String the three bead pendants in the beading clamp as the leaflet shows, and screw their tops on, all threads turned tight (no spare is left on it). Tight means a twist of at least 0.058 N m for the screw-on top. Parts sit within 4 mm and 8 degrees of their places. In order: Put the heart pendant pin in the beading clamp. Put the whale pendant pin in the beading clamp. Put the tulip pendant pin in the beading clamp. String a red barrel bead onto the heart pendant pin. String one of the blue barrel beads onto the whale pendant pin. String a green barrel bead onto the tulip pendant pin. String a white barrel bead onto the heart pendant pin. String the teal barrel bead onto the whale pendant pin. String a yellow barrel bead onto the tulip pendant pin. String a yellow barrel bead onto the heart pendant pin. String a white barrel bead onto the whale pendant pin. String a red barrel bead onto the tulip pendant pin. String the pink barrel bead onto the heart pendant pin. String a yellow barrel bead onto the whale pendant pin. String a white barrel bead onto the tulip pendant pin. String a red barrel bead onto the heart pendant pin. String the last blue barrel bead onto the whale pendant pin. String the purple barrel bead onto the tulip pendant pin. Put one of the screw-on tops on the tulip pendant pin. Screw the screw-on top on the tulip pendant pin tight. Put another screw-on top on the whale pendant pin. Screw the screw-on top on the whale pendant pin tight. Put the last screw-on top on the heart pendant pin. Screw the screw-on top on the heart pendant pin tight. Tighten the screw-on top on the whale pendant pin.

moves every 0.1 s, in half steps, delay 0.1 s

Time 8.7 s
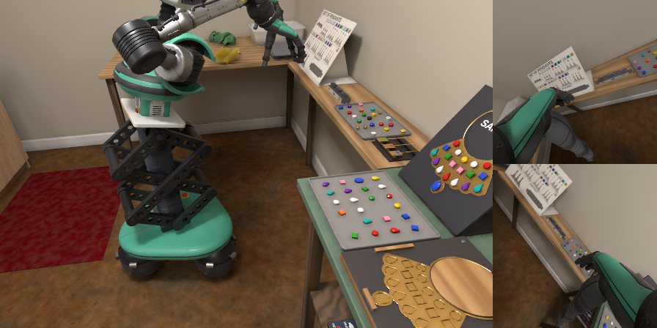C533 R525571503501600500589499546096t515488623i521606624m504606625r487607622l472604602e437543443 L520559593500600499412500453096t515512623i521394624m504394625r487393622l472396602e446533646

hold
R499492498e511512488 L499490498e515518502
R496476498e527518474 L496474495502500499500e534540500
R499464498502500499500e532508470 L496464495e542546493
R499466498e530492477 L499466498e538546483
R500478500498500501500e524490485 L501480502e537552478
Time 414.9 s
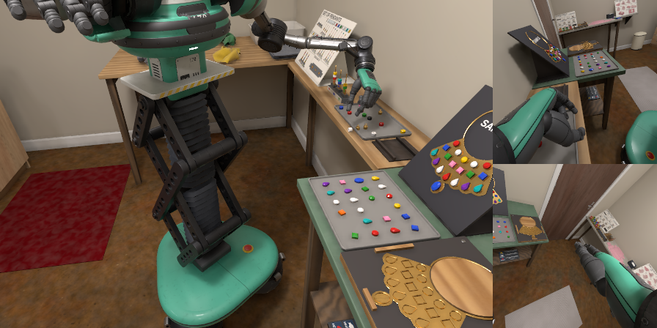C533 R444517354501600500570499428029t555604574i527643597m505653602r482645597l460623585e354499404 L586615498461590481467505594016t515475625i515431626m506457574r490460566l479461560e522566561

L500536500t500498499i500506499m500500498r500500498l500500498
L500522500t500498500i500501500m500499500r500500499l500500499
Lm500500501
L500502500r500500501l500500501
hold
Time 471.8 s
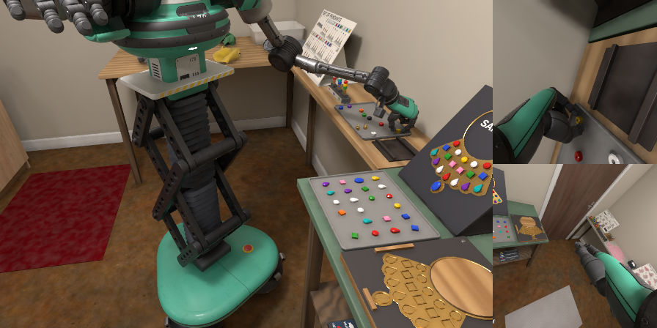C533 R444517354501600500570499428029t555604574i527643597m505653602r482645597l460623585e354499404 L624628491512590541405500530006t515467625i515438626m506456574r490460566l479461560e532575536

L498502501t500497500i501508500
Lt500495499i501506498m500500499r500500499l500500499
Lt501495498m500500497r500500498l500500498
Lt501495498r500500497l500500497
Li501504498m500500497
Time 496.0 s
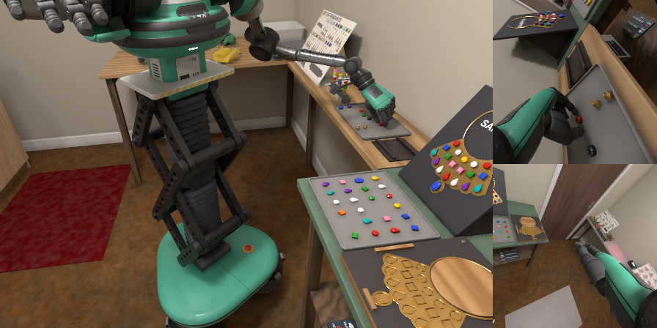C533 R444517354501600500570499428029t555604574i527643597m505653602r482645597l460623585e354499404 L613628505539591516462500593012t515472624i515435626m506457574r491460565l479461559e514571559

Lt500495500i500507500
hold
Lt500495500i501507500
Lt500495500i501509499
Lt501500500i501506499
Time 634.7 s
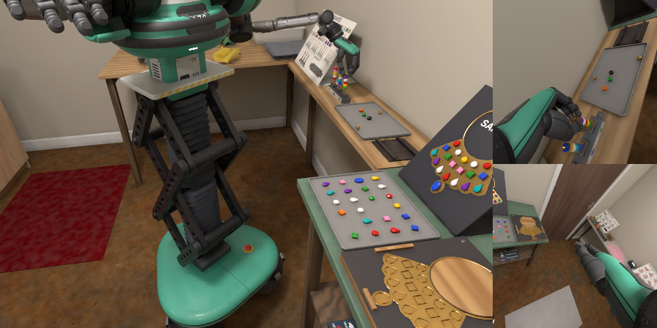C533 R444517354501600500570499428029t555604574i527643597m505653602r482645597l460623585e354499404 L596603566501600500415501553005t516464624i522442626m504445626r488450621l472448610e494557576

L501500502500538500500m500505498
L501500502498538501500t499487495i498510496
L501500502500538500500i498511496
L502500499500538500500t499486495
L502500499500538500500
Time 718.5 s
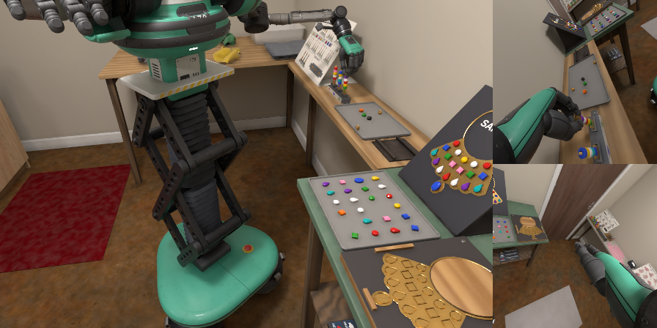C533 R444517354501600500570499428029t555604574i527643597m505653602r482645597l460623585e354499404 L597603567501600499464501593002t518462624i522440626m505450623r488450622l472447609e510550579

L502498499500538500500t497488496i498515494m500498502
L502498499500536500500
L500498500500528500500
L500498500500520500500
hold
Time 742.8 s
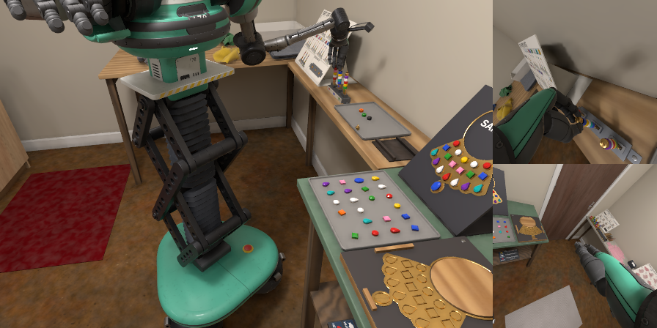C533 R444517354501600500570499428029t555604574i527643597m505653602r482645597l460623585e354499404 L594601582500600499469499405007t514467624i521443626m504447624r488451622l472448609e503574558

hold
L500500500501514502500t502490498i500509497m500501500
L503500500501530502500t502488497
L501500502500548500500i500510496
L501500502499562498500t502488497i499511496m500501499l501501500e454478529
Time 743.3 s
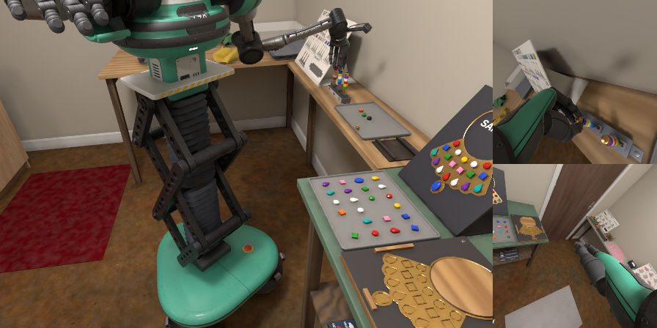C533 R444517354501600500570500428029t555604574i527643597m505653602r482645597l460623585e354499404 L595602582499600500450499413005t514465624i522443626m504448624r488451622l472448609e499573561

L501500502499568498500t503489497
L501500502499570498500
L503500500499572498500
L503500500500570500500
L503498500499570498500
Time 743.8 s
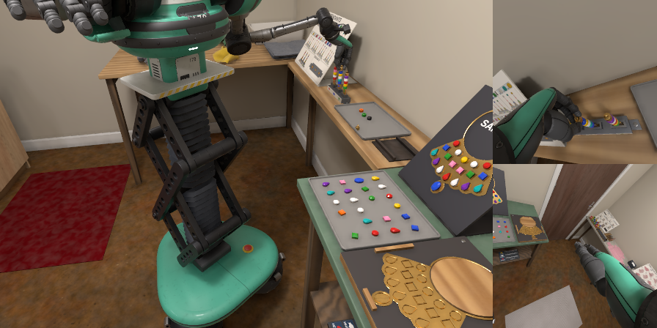C533 R444517354501600500570500428029t555604574i527643597m505653602r482645597l460623585e354499404 L595602582499600500408499462005t514465624i521443626m504448624r488451622l473449609e489565569

L503498500499570498500
L503500500499570498500
L503500500499572498500
L502498499497572500500
L502498499497570500500
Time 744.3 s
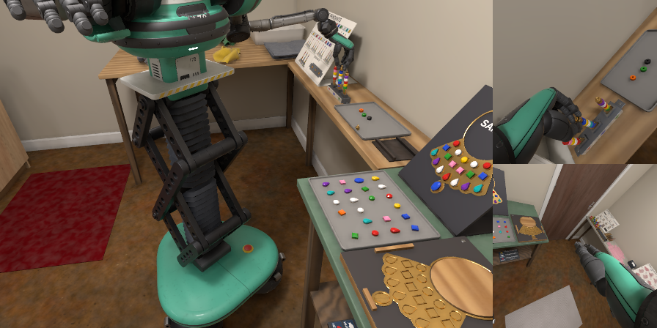C533 R444517354501600500570499428029t555604574i527643597m505653602r482645597l460623585e354499404 L596602582499600500404499527005t514465624i521443626m504448624r488451622l473449609e491556577

L503498497499570498500t505489497
L503500497499570498500
L502500499500570500500
L500500497500570500500
L500498497500570500500
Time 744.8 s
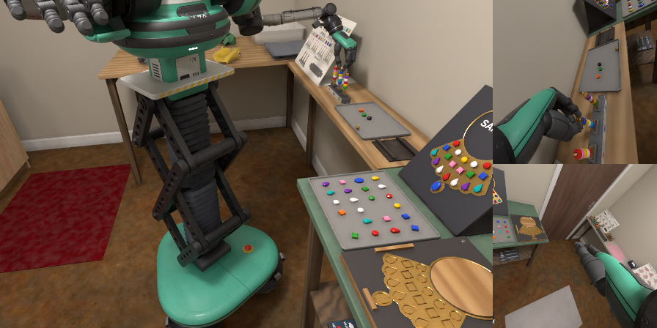C533 R444517354501600500570499428029t555604574i527643597m505653602r482645597l460623585e354499404 L596601581500600499441501580005t515465624i521443626m504448623r488451622l473449609e505552579

L500498497500570500500
L500500497500570500500
L500500497500568500500
L500498500500554500500
L500498500500536500500
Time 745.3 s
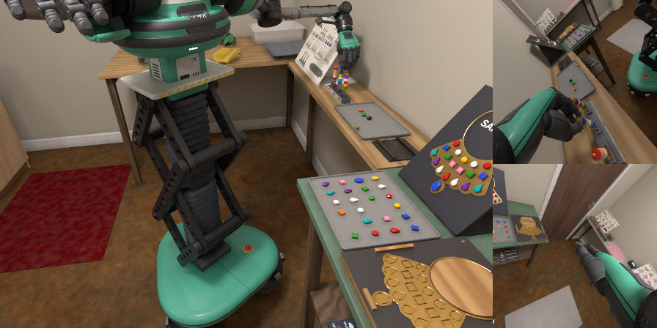C533 R444517354501600500570499428029t555604574i527643597m505653602r482645597l460623585e354499404 L596601580501600499498501600005t515465624i521443626m504448623r488451622l473449609e522545577

L499500498501518502500
L500498500501506502500
hold
hold
hold
L498502501500502500500t501495499i499506498
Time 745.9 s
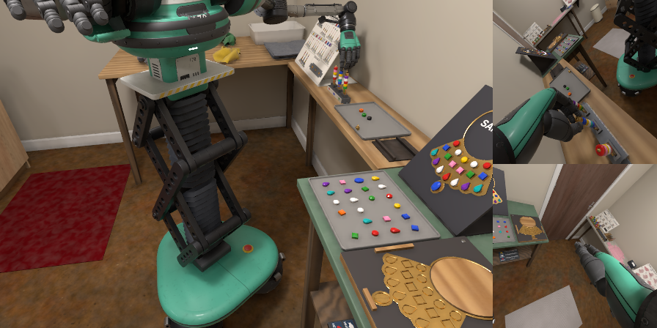C533 R444517354501600500570499428029t555604574i527643597m505653602r482645597l460623585e354499404 L596601580500600499506501600005t515465624i521443626m504448623r488451622l473449609e525544577

L497502503t500501500i500501500
Li500499500m500499500r500499500l500499500
L498500501499496498500t500501500i500498500m500498500r500498500l500498500
L500500503500484500500t500501499i500498499m500497500r500497500l500497500
L500502503500470500500t500502499i500497499m500496500r500496500l500496500
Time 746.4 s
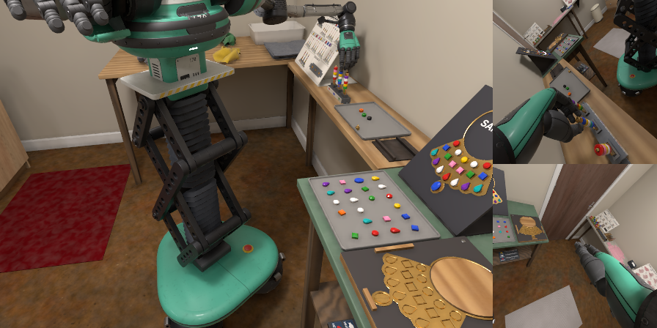C533 R444517354501600500570500428029t555604574i527643597m505653602r482645597l460623585e354499404 L596601581501600499502501600009t515468625i521440626m504447623r488449622l473448609e524544577

L498502501500448500500t500507500i500491499m500489501r500486501l500489500
L497502503500430500500i500492500m500489502r500489500l500486500e425528512
L495502504500424500500t500504500i500495500m500491501r500493499l500491500
L496502501500424500500m500496501r500494499l500492500
L496502501500424500500t500499500m500498500
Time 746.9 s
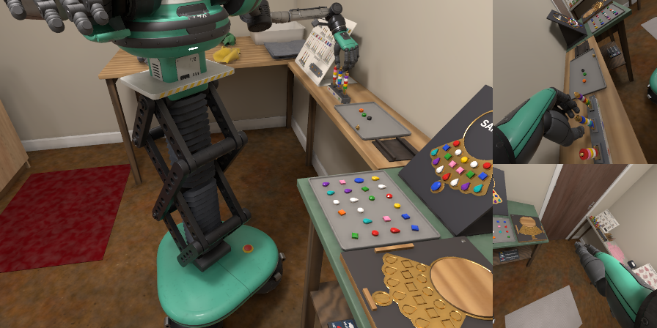C533 R444517354501600500570499428029t555604574i527643597m505653602r482645597l460623585e354499404 L595602582500600499444501583025t515474624i521433626m504434625r488437621l473434609e506552579

L498502501500422500500
L497502500500422500500
L497500500500424500500
L497500500500424500500
L499500498500422500500
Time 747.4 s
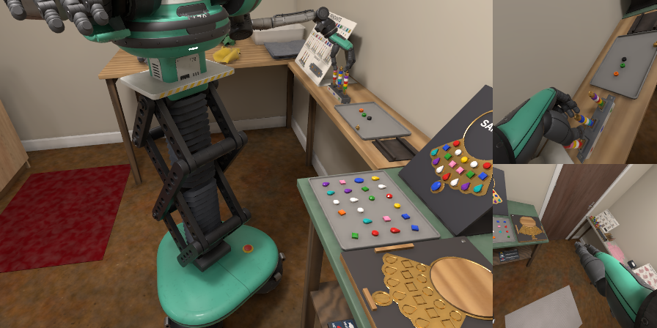C533 R444517354501600500570499428029t555604574i527643597m505653602r482645597l460623585e354499404 L594603582499600499403500525025t515473624i521433626m504433625r488433621l473430609e489557576

L499500496500422500500
L499500496500424500500
L500500497500424500500
L502502499501422502500
L502502499501422502500
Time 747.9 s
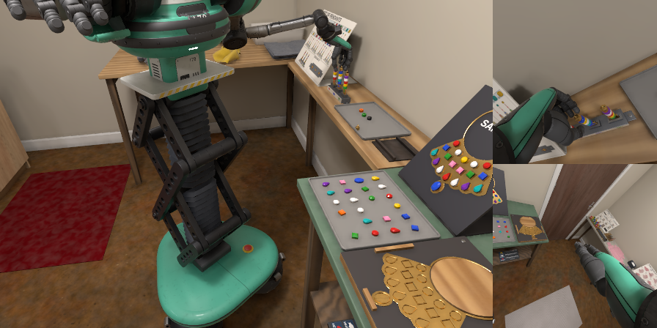C533 R444517354501600500570499428029t555604574i527643597m505653602r482645597l460623585e354499404 L594603582500600499411500454025t515473624i521433626m504433625r488433621l473430609e487565569

L500502497501422502500t500496500i500503500m500502500r500502500l500503500
L500500497500422503500t500494500i500506500m500504500r500505500l500505500
L500500497500426503500m500504500
L500500497500442503500t500495500i500506500m500504500r500505500l500505500e550514481
L499500498501460504500t500495500i500506500m500504500r500505500l500505500
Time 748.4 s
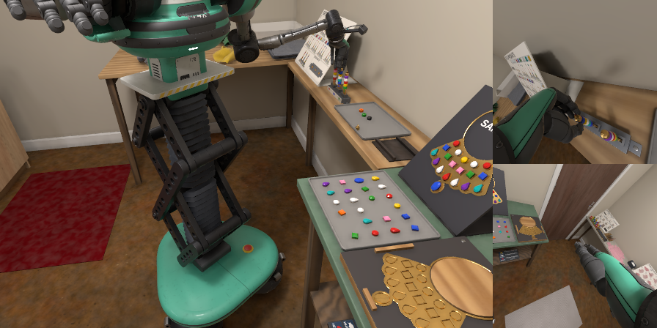C533 R444517354501600500570500428029t555604574i527643597m505653602r482645597l460623585e354499404 L594603581501600499459499409014t515467625i521439626m504438625r488438621l473436609e499573560

L498502501501478504500i500506500m500504500r500505500l500505500
L500500500501492502500t501500500i500501500m500505501r500505500l500505500
Lt500500499m500505500r500505500l500505500
L500502500m500505500r500505500l500505500
L500502500498500501500m500506499r500505500l500505500
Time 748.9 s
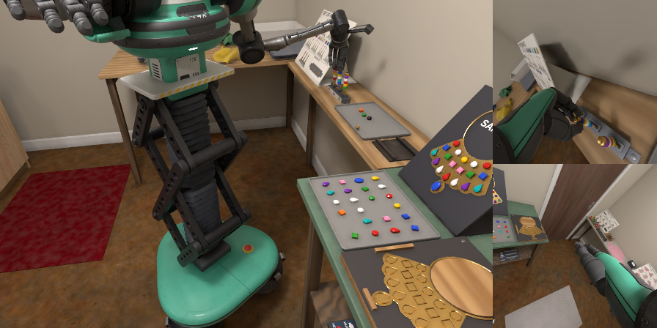C533 R444517354501600500570499428029t555604574i527643597m505653602r482645597l460623585e354499404 L594603581500600500469500405009t515467624i521441626m504445625r488445622l472444609e502573560

Lt501498500i500503499m500500499
Lt501493498i499505498m500500499
L500500500500502500500t501491498i499506498
L500500500500512500500m500501500
L501498502499526498500t501494499
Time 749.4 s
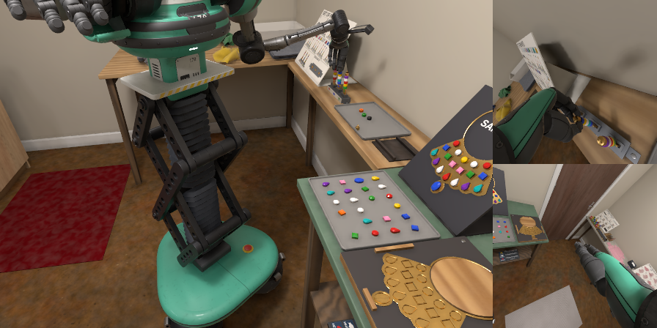C533 R444517354501600500570500428029t555604574i527643597m505653602r482645597l460623585e354499404 L594603581499600499465499406006t515465624i521441626m504446625r488449622l472447609e501573560

L501500502499546498500t501493498i500506498
L501500502500562500500
L501500502500568500500i500507498e452472534
L501500502499570498500t501492497m500501499
L501500502499572498500t501491497i499508498m501502499
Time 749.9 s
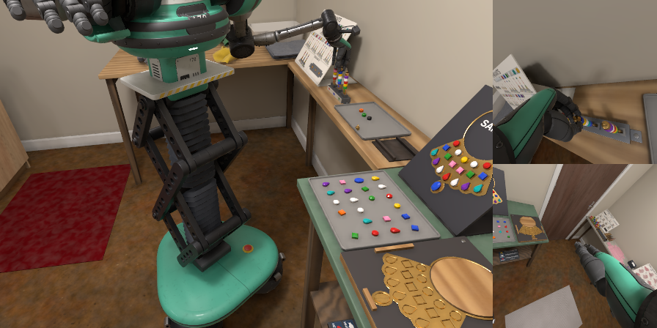C533 R444517354501600500570500428029t555604574i527643597m505653602r482645597l460623585e354499404 L595603582499600499421499438006t515464624i522441626m504446625r488449622l472447609e491568567

L501500502500570497500t501490497
L501500502500570497500i499509497r500501500l500501500
L500500500499570498500m500502499
L500498500499570498500
L501500502499570498500e516482515
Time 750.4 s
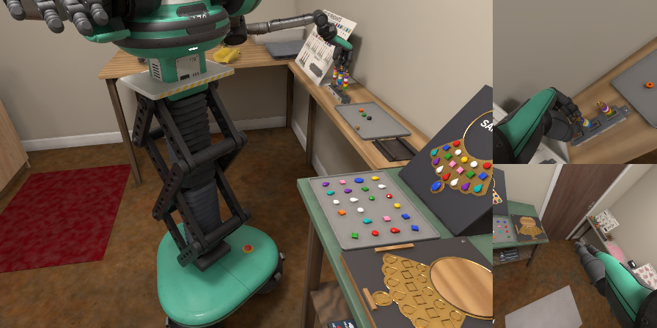C533 R444517354501600500570500428029t555604574i527643597m505653602r482645597l460623585e354499404 L595603581500600500400500500005t515464624i521442626m504446624r488450622l472448609e487558575

L501500502499570498500e530500503
L500498500499572498500
L500498500500572500500
L502498499500570500500
L502500499500570500500
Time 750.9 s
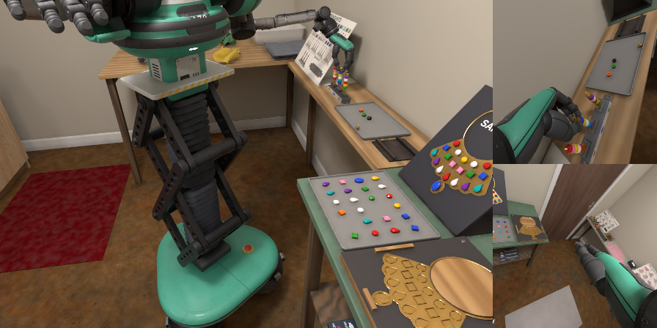C533 R444517354501600500570499428029t555604574i527643597m505653602r482645597l460623585e354499404 L595603581501600499421501562005t515464624i521442626m504447624r488450622l472448609e497555578

L500500500500570500500
L500498500500570500500
L502498499500570500500
L503498500500570500500
L501498502502568499500
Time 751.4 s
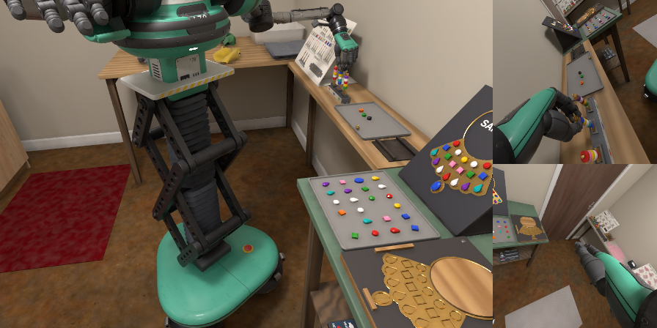C533 R444517354501600500570499428029t555604574i527643597m505653602r482645597l460623585e354499404 L595603581501600498476502597005t515464624i521442626m504447624r488450622l472448609e516549578

L500498500502554499500e553466497
L500500500500536500500t501492498i500506498
L498500501500520500500t500497500i500502500m500501500
L499500498t500501500i500499500m500499500r500499500l500499500
Lt500501500m500498500r500498500l500498500
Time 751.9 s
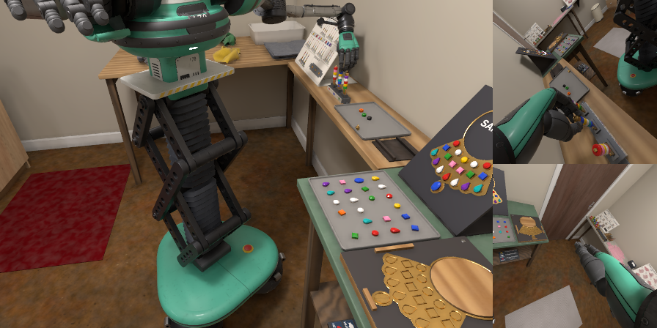C533 R444517354501600500570500428029t555604574i527643597m505653602r482645597l460623585e354499404 L595603581501600498506502600007t515465625i522441626m504446625r488450622l472448609e524544577

L500500500501496502500t500502499i500498499r500497500l500497500
L501498502501484502500t500502500i500498500m500497500r500497500l500497500
L501498502500468500500t500506500i500494500m500492500r500493500l500494500
L498500501500448500500t500507500i500493499m500490500r500487500l501491500
L497500503500432500500i500495499l499488500
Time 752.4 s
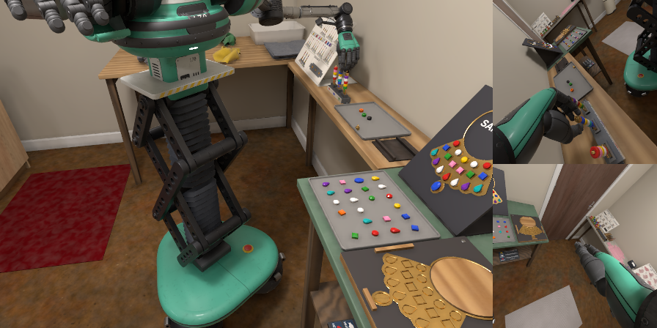C533 R444517354501600500570500428029t555604574i527643597m505653602r482645597l460623585e354499404 L596603581501600499483501599019t515471624i521435626m504438624r488441621l473441609e518547578

L498500504500424500500t500502500m500495501r500491500l500490500e423526509
L498500504500424500500
L498498501500424500500
L500498500499422498500
L497500500499422498500e437530483
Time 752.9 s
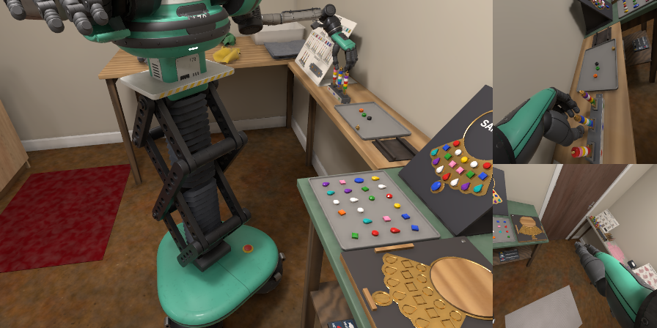C533 R444517354501600500570500428029t555604574i527643597m505653602r482645597l460623585e354499404 L595603582500600499422500563025t515473624i522433625m504433625r488433621l473431609e498553579

L497500500500424500500e445534476
L499500498500424500500
L499502496500422500500
L500500497500422500500
L500500497500424500500
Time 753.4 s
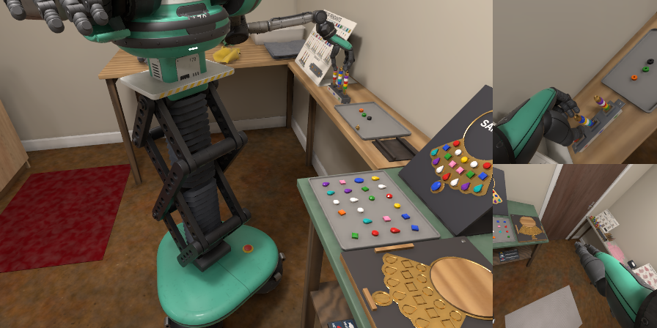C533 R444517354501600500570499428029t555604574i527643597m505653602r482645597l460623585e354499404 L595603582500600499400500495025t515473624i522433625m504433625r488432621l473431609e487560573

L499500498498424501500
L499500498500422503500
L500502497501422502500
L502502499501422502500t500497500i499501500m500503500r500503500l500503500
L500500497500422503500t500495500i499504500m500505500r500505500l500505500
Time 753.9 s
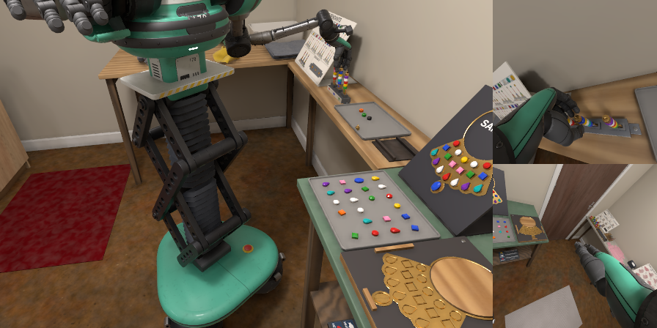C533 R444517354501600500570499428029t555604574i527643597m505653602r482645597l460623585e354499404 L594603582501600499429500430024t515472624i521433625m504434625r488433621l473431609e492571564

L500500497500426503500m500505500l500505500
L500500497501442504500t500496500i500504500m500505500r500505500l500505500
L500502500501460504500t500496500i500504500m500505500r500505500l500505500
L500502500500478503500i500504500m500505500r500505500l500505500
Lt500496500i500504500m500505500r500505500l500506500
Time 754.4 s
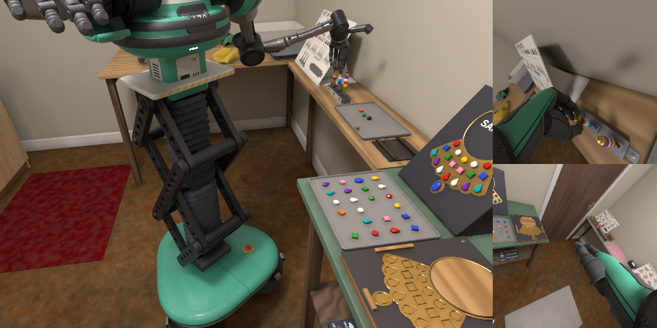C533 R444517354501600500570500428029t555604574i527643597m505653602r482645597l460623585e354499404 L594603581500600499469499405011t515466624i521439625m504442626r488441622l472440609e503575557

Lt500496500i500502500m500505500r500505500l500506500
Lt500501500i500499500m500505500r500505500l500506500
Lt501498499i500502499m500500499r500504500l500502500
Lt501494498i500505499m500500499
L500500500500502500500t501493498
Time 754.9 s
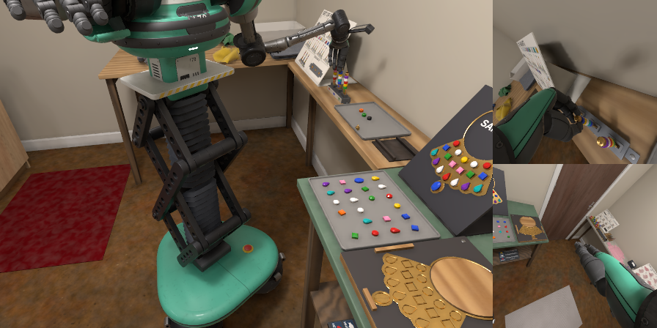C533 R444517354501600500570500428029t555604574i527643597m505653602r482645597l460623585e354499404 L594603581500600499469499405007t515465624i521440625m504446625r488448622l472446609e503575557

L500500500500512500500t500495499i500503499
L500500500501528502500i500504499
L498500501500546500500
L500500503500562500500t500495499m500501500l500501500e450478531
L500500503500570500500t501494498i500505498
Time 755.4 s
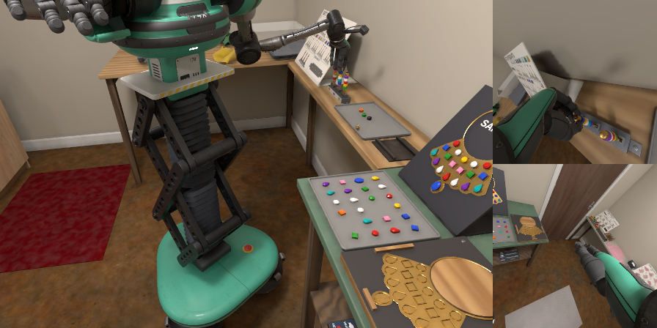C533 R444517354501600500570500428029t555604574i527643597m505653602r482645597l460623585e354499404 L594603581499600500440499420006t515464624i521440626m504446625r488448622l472446609e496572562

L500500503499570498500t501492498i499506498
L498500501499570498500t501491497m500501499
L500500503499570498500t501491497i499507498m500502499
L500500503499570498500t501490497i500508498
L501500502499570498500
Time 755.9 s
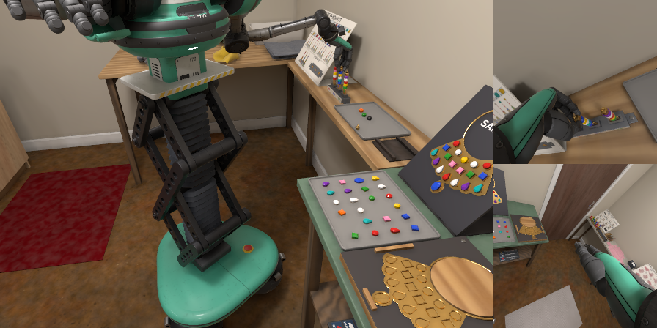C533 R444517354501600500570500428029t555604574i527643597m505653602r482645597l460623585e354499404 L594603582499600500404499474005t515463624i521439626m504447625r488448622l472446609e487563570

L501500502499570498500i500509497r500501500
L501500502499572498500
L501500502499572498500
L501498502499570498500
L501498502500570500500
